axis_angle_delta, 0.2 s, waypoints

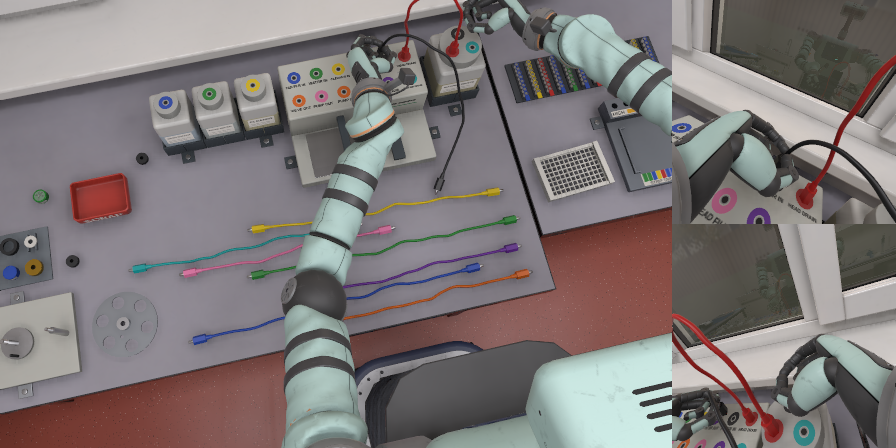R 723 -123 910, 14 89 -44, 98 -17 -4, 0, tips 15 36 90, 16 46 91, 6 37 57. L 730 6 864, 57 -70 -44, -77 -64 3, 0, tips 14 -31 90, 16 -45 92, 6 -38 53. Base. Camera 190 215 1801, 25 -6 -97, -22 -98 0

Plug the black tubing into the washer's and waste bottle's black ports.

right position: -0.4 -1.9 0.4; rotation: 0.65 0.70 0.29 0.2; gripper: 0.3; thumb: 0.0 -0.9 0.0; index: -0.1 0.5 0.1; middle: 0.0 -0.1 0.3
left position: -1.2 1.3 1.2; rotation: 0.81 -0.46 -0.36 0.1; thumb: 0.2 -0.5 -0.2; index: 0.1 0.5 -0.3; middle: 0.0 0.0 0.0
base: 0.0 0.1 0.0
